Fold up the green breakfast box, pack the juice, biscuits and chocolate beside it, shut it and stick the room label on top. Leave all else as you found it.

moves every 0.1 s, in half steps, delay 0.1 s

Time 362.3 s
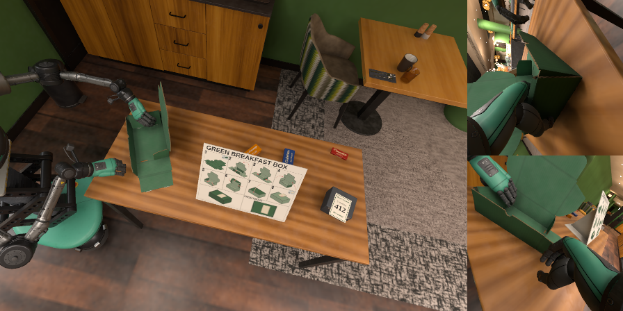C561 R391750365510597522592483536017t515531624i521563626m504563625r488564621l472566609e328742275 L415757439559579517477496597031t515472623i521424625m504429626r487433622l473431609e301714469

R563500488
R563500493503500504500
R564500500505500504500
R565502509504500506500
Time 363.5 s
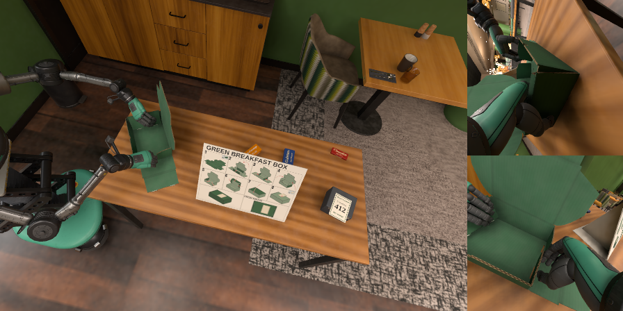C561 R422751379493595531592494538017t515531624i521562625m504563625r488564621l472566609e346738298 L415757439559579518476496597030t517471623i521424625m504430626r487433622l473431609e301714469

R469500552508498511500i500501500
R460500543506498510500t502500500
R450502531504500506500i500499500e489512499
R446502521503500504500t502499501
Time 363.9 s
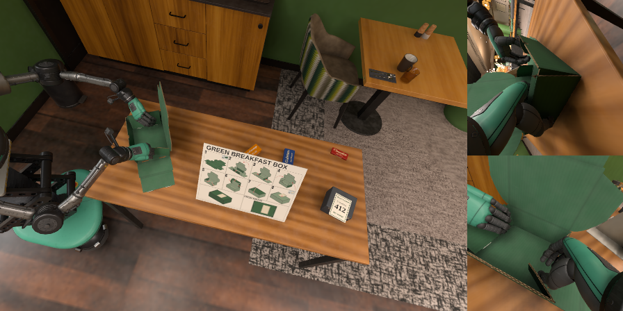C561 R414751391485592537592500539017t514531624i521564625m504563625r488564621l472566609e346739305 L415757439559579517477496597030t516472623i520425625m504430625r487433622l473431609e301714469

R464500510t502499501
R488500503t502498501 Lt505473490i500516497
hold
R500500500t501497500
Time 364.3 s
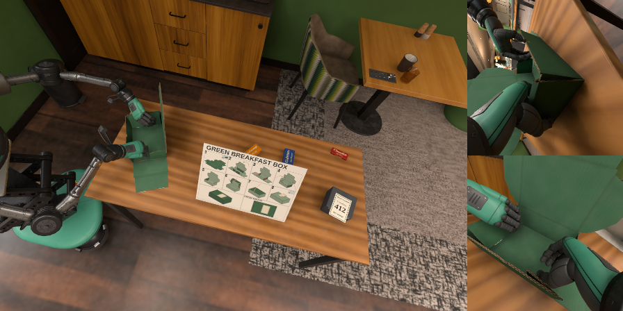C561 R408751393484591538592500539017t515531625i521563625m504563625r488564621l472566609e344741303 L414757439559579517477496597030t514473623i520426625m504430625r487433622l473431609e301714469

hold
hold
R525488494t500495500i500502500m500503500r500502500l501502500
R550472488499500497500t500488500i500508500m500508500r500508500l501508500
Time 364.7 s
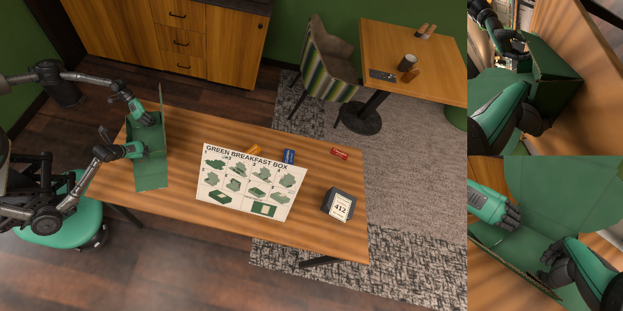C561 R408751393483591537592501539018t516530624i521563625m504563625r488564621l472566609e344741303 L414757439559579517478496597030t514472623i520426625m504430625r487433622l473431609e301714469

R552456485497502496500t500488500
R539446479496502494500t500490500l500505500
R529440472496502494500t500494500l500503500
R524442467494498490500t499500500
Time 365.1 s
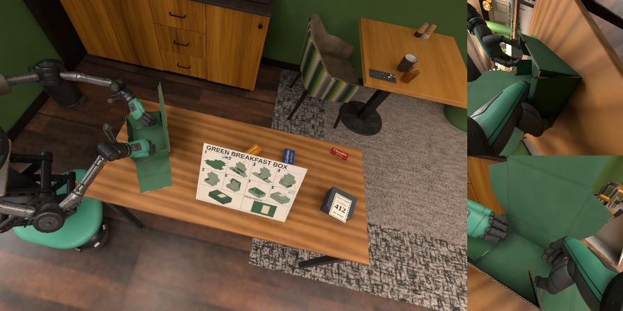C561 R418741389487592536592498538038t515518624i521571625m504571625r488572621l473573609e349735305 L415757439559579517477496597029t515472623i520426625m504430625r487433622l473431609e301714469

R516460476489484481500t500504500l500501500
R505480489486468473500t500505500
R500492496483458470500
R500492496484456468500
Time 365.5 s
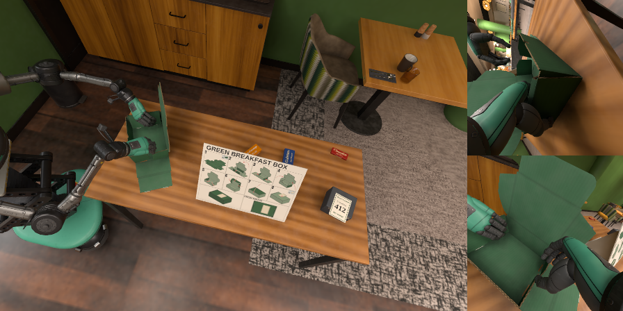C561 R421734384495596528586490549035t515520624i521571625m504571625r488572621l473574609e352730302 L415757439559579517477496597029t515472623i520426625m504430625r487433622l473431609e301714469

R497492496484458468500
R498494495483458470500
R500496496483458470500
R500496496484458468500
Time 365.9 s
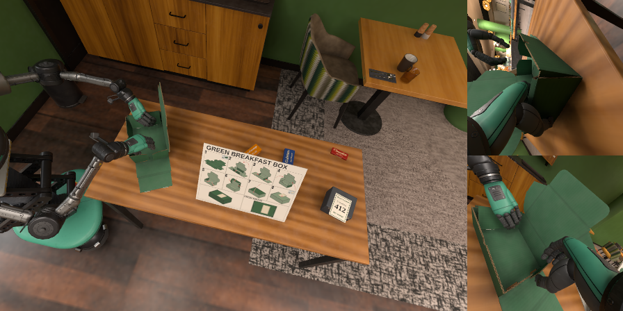C561 R421732383514598516558479578034t515522624i521571625m504571625r488572621l473574609e353728298 L415757439559579517477496597029t515472623i520426625m504430625r487433622l473431609e301714469

R499496497482458467500l500499500
R504500497482458467500
R504504500482460467500
R506506501482460467500
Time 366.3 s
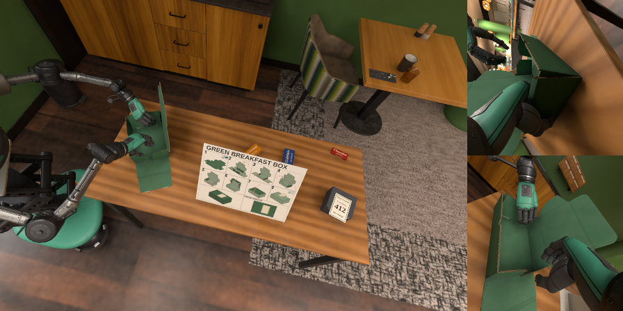C561 R422732382534593511526480595034t515522624i521571625m504571625r488572621l473574609e354726295 L415757439559579517477496597029t515472623i520426625m504430625r487433622l473431609e301714469

R508508502481460465500
R512512503481462465500
R514516507482464463500
R516520508482464463500
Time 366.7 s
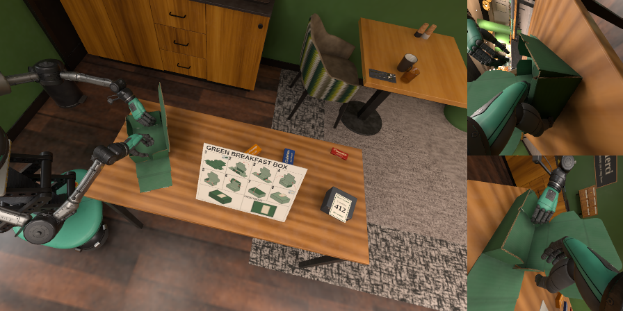C561 R425733383555583511493491599034t515522624i521571625m504571625r488572621l473574609e354725293 L415757439559579517477496597029t515472623i520426625m504430625r487433622l473431609e301714469

R516520508482464463500
R516518508483466465500
R509510504491478478500
R504502502497492492500
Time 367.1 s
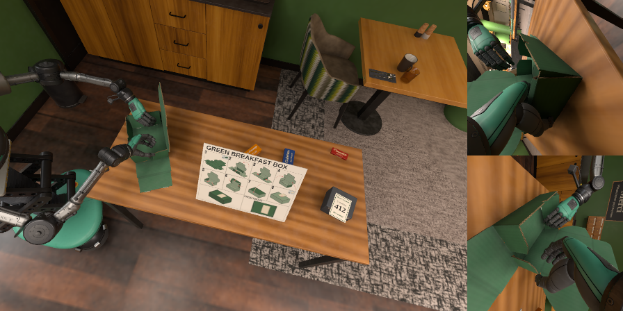C561 R429737384571568517469508595034t515522624i521571625m504571625r488572621l473574609e354725293 L415757439559579517477496597029t515472623i520426625m504430625r487433622l473431609e301714469

hold
R500500500
R500504500
R501516498
R502532496500502500500
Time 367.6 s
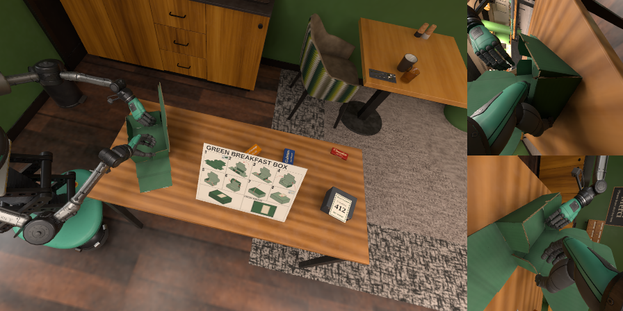C561 R429737385572567518468509594034t515522624i521571625m504571625r488572621l473574609e354725293 L415757439559579517477496597029t515472623i520426625m504430625r487433622l473431609e301714469

R502540496
R501542498
R500544500
R499542502
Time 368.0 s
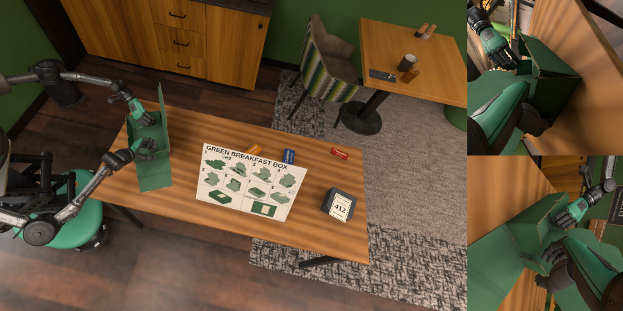C561 R430745384572567518469509595034t515522624i521571625m504571625r488572621l473574609e352728292 L415757439559579517477496597029t515472623i520426625m504430625r487433622l473431609e301714469

R499526502
hold
hold
R500510500t500502500i500497500m500498500r500498500l500498500
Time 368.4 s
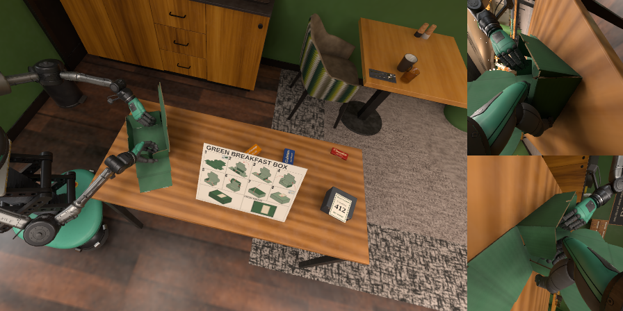C561 R430750384572567518469509595034t515522624i521571625m504571625r488572621l473574609e351730292 L415757439559579517477496597029t515472623i520426625m504430625r487433622l473431609e301714469

R500520500t500505500i500495500m500495500r500495500l500496500
R499524502i500495500l500496500
R499522502t499504500i500496500m500495500r500495500l500495500
R502518501t499500500i500499500m501500500 Lt506474490
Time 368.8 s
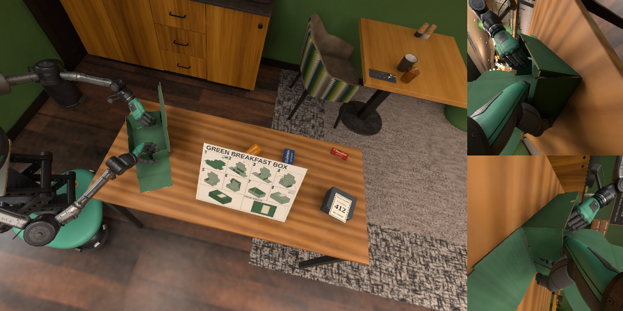C561 R430753384572567518469509595028t516525624i521568625m504568625r488569621l473571609e350731292 L415757439559579517477496597029t515472623i520426625m504430625r487433622l473431609e301714469

R504516502t500508498i500495499m501498499
R508514502t500501500i500499500m500499500
R513510502t501504499i500498499
R516510503t501509498i500495499m500498500r500495500l500495500
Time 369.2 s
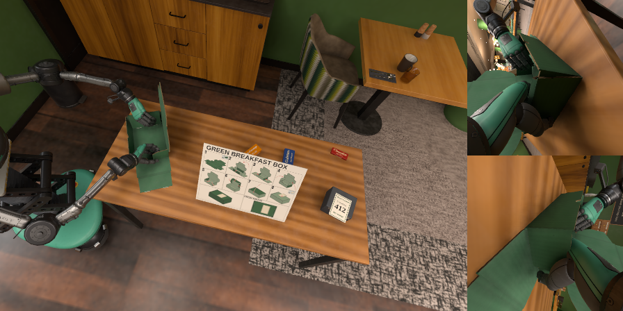C561 R430756385572567518469509595018t515531623i521563625m504565625r488565621l473567609e350731293 L415757439559579517477496597029t516472623i520426625m504430625r487433622l473431609e301714469

R516510503t501516495i500492497m500496498
R513506502502500492500t501511497i500494499m500497499
R509502500504500487500t499490503i500506502m500502501r500503500l500504500
R506500496504498482500t498485505
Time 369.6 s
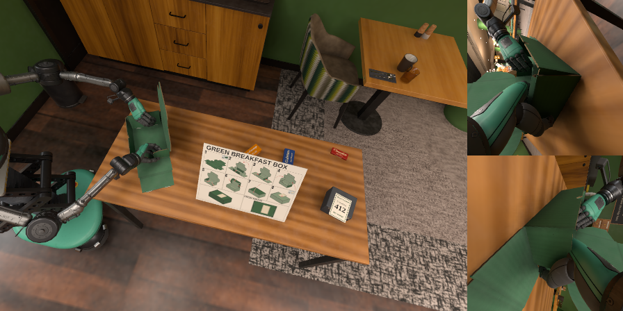C561 R432756386573566517469509595003t516541621i521557623m504561624r488560621l473562609e350731295 L414757439559579517477496597029t516471623i520425626m504430625r487433622l473431609e301714469

R504500497504498482500t498484504i500507501r500504500
R503502499503498488500t499491501i500502500
R503506499
Rt500499500
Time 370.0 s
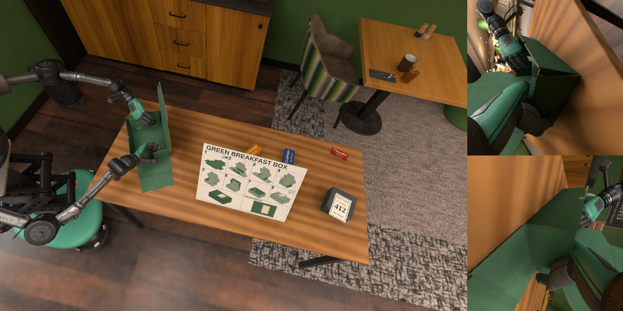C561 R433755386579559519470510595024t515525625i521565625m504564625r488565621l472567609e349732293 L414757439559579517477496597029t516471623i520425626m504430625r487433622l473431609e301714469

Rt500501500
Rt500503500
Ri500498500m500497500r500498500l500497500 Lt504475491i500516496
Rt500504499i500495500m500495500r500495500l500494500
Rm500495500
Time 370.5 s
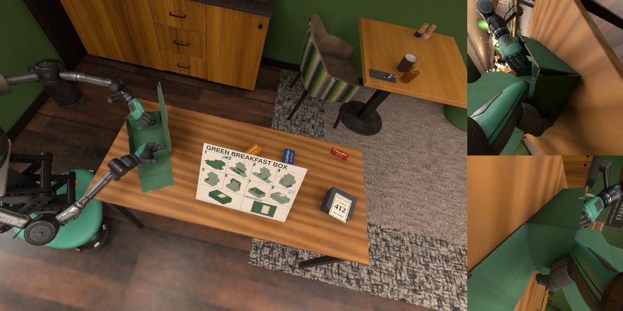C561 R433754386579559519469510595023t515525625i521564625m504563625r488564621l472565609e349732293 L414757439559579517477496597029t516471623i520426625m504430625r487433622l473431609e301714469

Ri500495500m500495500r500495500l500494500
Rt500501500i500495500m500495500r500495500l500494500
Ri500495500m500495500r500495500l500494500
Ri500495500m500495500r500495500l500494500
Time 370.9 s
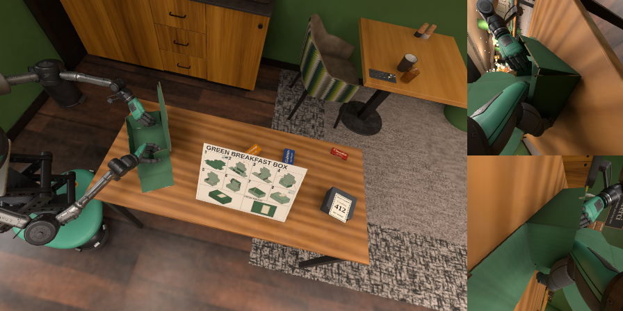C561 R433754386579559519470510595015t515527624i521558625m504557625r488558622l472558610e349732293 L414757439559579517477496597029t516471623i520426625m504430625r487433622l473431609e301714469

Ri500495500m500495500r500495500
Rt501507499i500498499m500499499r500494500l501497500
Rt502519494i499493496m500497497
Rt503529489i499488494m500495496
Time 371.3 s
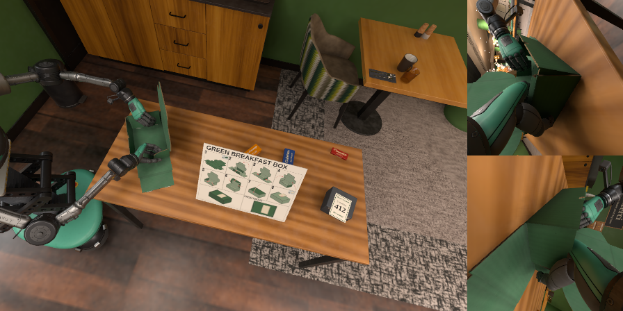C561 R433754386579559519470510595006t515531624i521552625m504552625r487551622l472552610e349732293 L414757439559579517477496597029t516471623i520426625m504430625r487433622l473431609e301714469

Rt503528488i499488494m500494497r501496498
Ri499486494m501494498r501494497l500498500
Ri499485493m501493497
hold
hold
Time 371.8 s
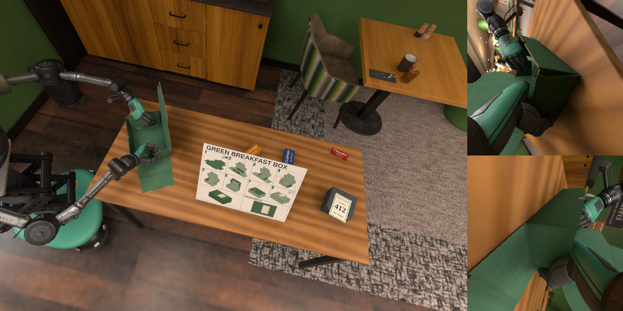C561 R433755386579559520469510595000t516538622i519550624m504551624r487550622l473550610e349732293 L414757439559579517477496597029t516471623i520426625m504430625r487433622l473431609e301714469

hold
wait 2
R502512496500500500500
R502514496500500504500
R502516496499498506500
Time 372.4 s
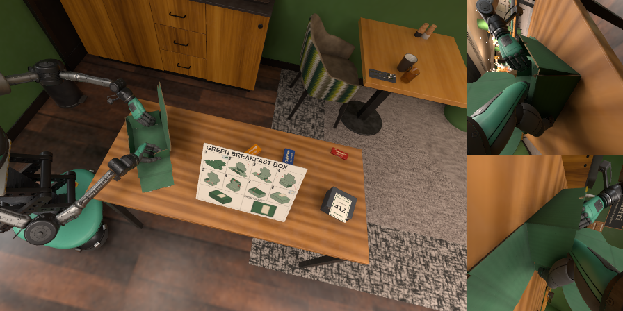C561 R433754386579559520469510595000t516537623i521550624m504550624r487550622l473550610e349732293 L414757439559579517477496597029t516471623i520426625m504430625r487433622l473431609e301714469

R502518496497498507500 Lt503475491
R504518495496498509500
R504520495498500510500
R506520496498500510500
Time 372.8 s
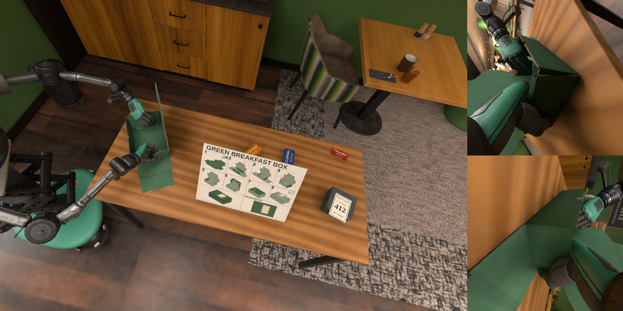C561 R433755386575563520467510594000t516537623i521550624m504550623r487549621l473550610e350731294 L414757439559579517477496597028t516471623i520426625m504430625r487433622l473431609e301714469

R506522496497500512500r501497499
R507520494
hold
hold
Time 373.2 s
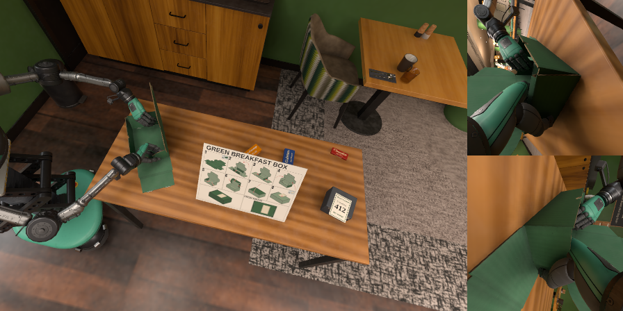C561 R432756386572567519466509594000t516537623i521550624m504550623r488549621l473550610e351730296 L414757439559579517477496597028t516471623i520426625m504430625r487433622l473431609e301714469

L503498499500496504500t501487496i500508498m500505498
L504494497500490509500t500501500i500501500m500501500
L504490497500488509500i500499500m500499500r500499500l500499500
L502490496500490509500t500501500i500499500m500499500r500498500l500498500
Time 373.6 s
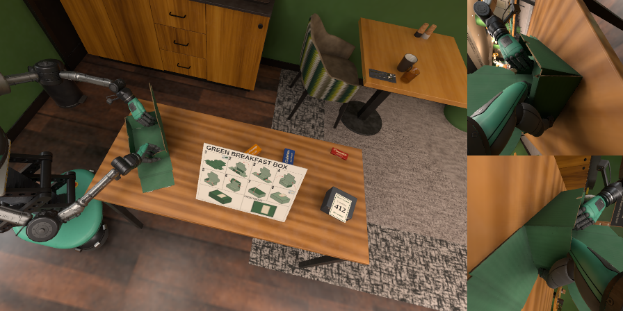C561 R432756386572567519466509594000t516537623i521550624m504550623r488549621l473550610e351730296 L414756439557580519475495597030t516471623i520425625m504430625r487433622l473431609e302713469

L503494499499494506500t501500500i500499500m500498500r500497500l500497500
hold
L502502501
hold
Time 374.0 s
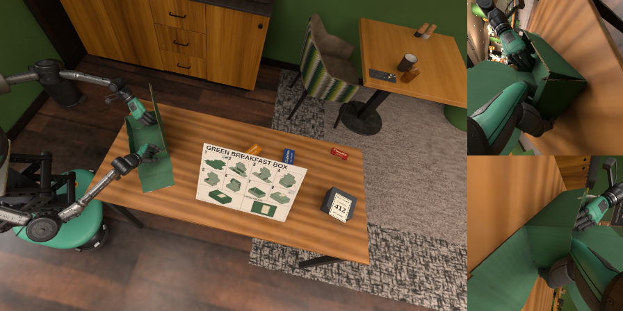C561 R433756386572567519466509594000t516537623i521550624m504549623r488549621l473550610e351730296 L414755438552583522469494595036t516475624i520422625m504427626r487431622l473428609e303712468

Ri498485493m500495499 Lt500499499
Lm500501499
hold
Lt499503501i501501500r500498500l500498500
Lt499499501i501503500m500502500r501500500l499500500
L504504500t499496500i500504500
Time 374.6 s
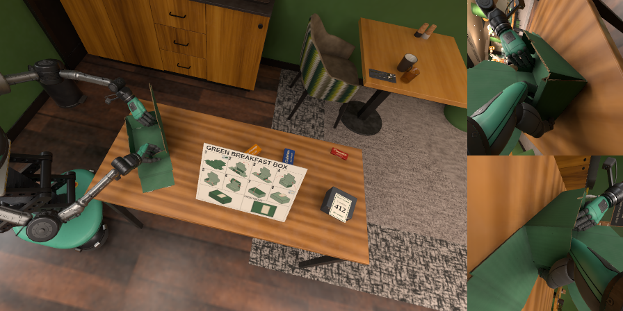C561 R433756386571567519466509594000t515537623i521550624m504550624r488549621l473550610e351730296 L414755438552583522469494595037t516476623i521422626m504427625r487429622l473427609e303712468

Lt500494499i500505499m500502499r500501500l500501500
L502504501t500505501i500506500m500499500r500497500l500497500
Lt500507501
Lt500507501i500505500l500497500
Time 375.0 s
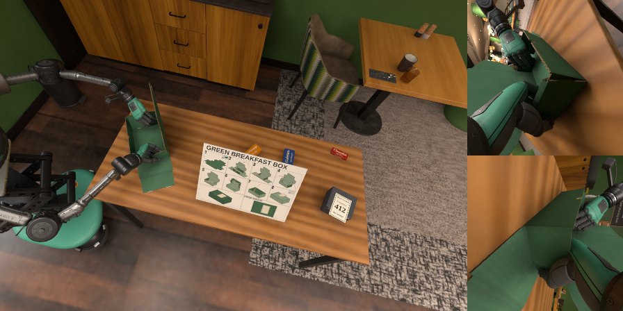C561 R433756386571567519466509594000t515537623i521550624m504550624r488549621l473550610e351730296 L414755438552583522469494595033t515474624i521424625m504428625r488429622l472427609e303712468

Lt500502500i500505499
Rt502513496i499492497m501497499r500499499 Li500505499
Rt500501500i500499500m500499500r500499500 Lt500499500
Rt500499500i500501500m500501500r500501500l500501500
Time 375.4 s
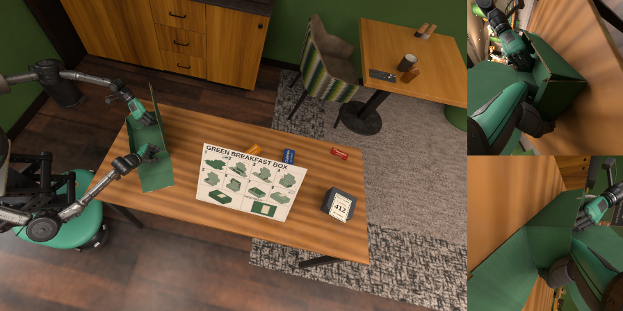C561 R433756386571567519466509594000t515536623i521549624m504550624r488549621l473550610e351730296 L414755438552583522469494595038t515480624i521427625m504427625r488427622l472425609e303712468

R505516498499500502500t500499499i500502500m499502500r500502500l500502500
R503512499t501500499i500503500m500503500r500503500l500503500
Rt501499500i500503500m500503500r500503500l500504500
Rt500495501i500510501m500509501r500508500l500507500
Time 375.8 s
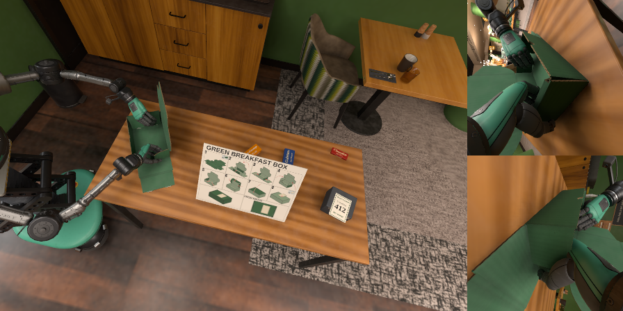C561 R433758386570569518467509594003t515534623i521552624m503552624r488552621l473552610e352730296 L414755438552583522469494595037t515479625i521428625m504427625r488427622l472425609e303712468

Rt500494501i500511501m500509501r500508500l500509500
Rt500494501i501512501r500508500
Rt500496501i501506501l500506500
Ri501506501l500504500 Li500501500
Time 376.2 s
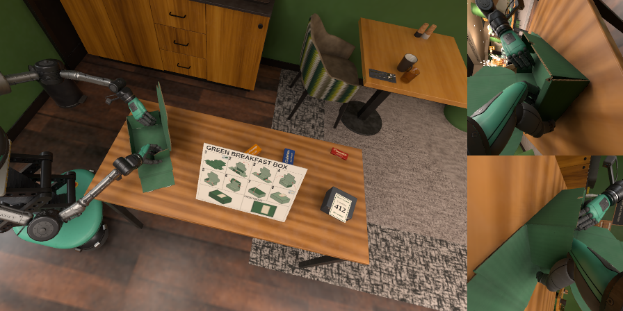C561 R433757385570569518467509594018t515527624i521560624m503561625r488561621l473561609e352730296 L414755438552583522469494595037t515479625i521429625m504427625r488427622l472425609e303712468

Rt500505500i500502501m501499500r500497501l500498500
R501508498t500511498i500499500m501498499r500495500l500496500
R505508498t501516496i500496499m500497499
R507508499r500498500 Li501500500
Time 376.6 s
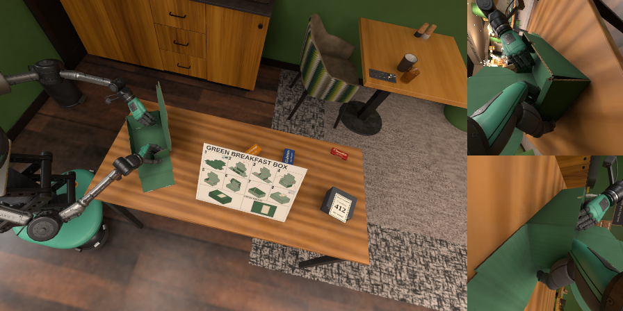C561 R434757385570569518467509594012t516533624i521560624m504560625r488558622l473560610e351730296 L414755438552583522469494595037t515480625i521429625m504427625r488427622l472425609e303712468

R509506500501498498500t500506499r500499500l500499500 Li500499500
R510504498t498491503i500505502m500503501r500506500l500505500
R510504498t498488504i500506502
R507506499t498488503i500506502
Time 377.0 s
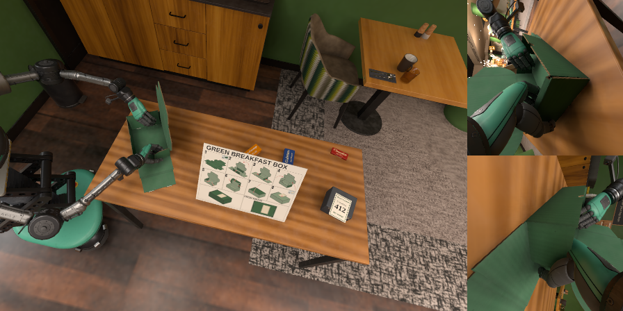C561 R435758385570569519466509594009t515535623i521559624m504560625r488560621l473562610e352730297 L414755438552583522469494595038t515480625i521427625m504427625r488427622l472425609e303712468

R504506500i500506501 Li500501500
Ri500505501m500501500
Ri500505502
R500506500t500501500i501505502
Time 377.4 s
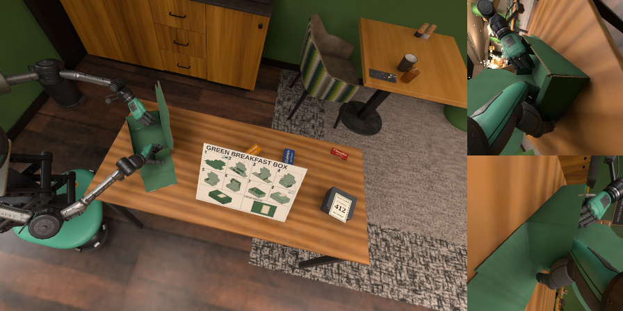C561 R436758385570568519466509594020t514526626i521561625m504562625r488563621l473565610e352729298 L414755438552583522469494595038t515480625i521427625m504427625r488427622l472425609e303712468

R500504500503496495500t500503499
R501500503503492488500i501505501
R500498504506490483500t500504499
R500496504507490481500t500503499
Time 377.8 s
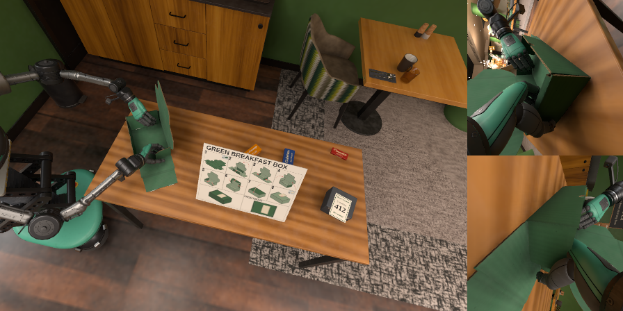C561 R436757386573565522464509593020t515528625i521564626m504562625r488563621l473565610e352730298 L414755438552583522469494595038t515480625i521427625m504427625r488427622l472425609e303712468

R499498502505492485500t500503499i500498499
R500502500502494490500t500503500i500497499
Rt500502500i500497499
Rt500502500
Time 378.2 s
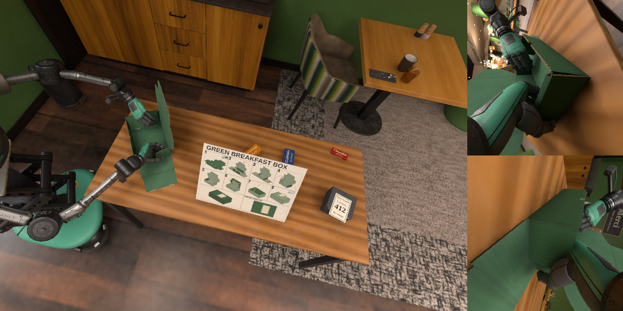C561 R436755387576559526461510591017t515531624i521564626m504562625r488563621l473565610e351731296 L414755438552583522469494595038t515480625i521427625m504427625r488427622l472425609e303712468

hold
Rt499500500i500495500m500495500r500496500l500494500
Rt500499500
Ri500495500m500495500r500495500l500494500
Ri500495500m500495500r500495500l500494500
